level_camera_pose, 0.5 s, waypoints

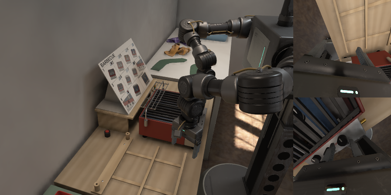R 312 741 1077, 0 100 0, 70 0 72, 46. L 161 667 682, 0 100 0, -69 0 73, 94. Base. Camera 859, 1 53 85, 100 -2 0
R578685519500600500570500572046 L540667421500600500431500573094 B500500500

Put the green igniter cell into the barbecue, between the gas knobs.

R574672538501600500576500565036
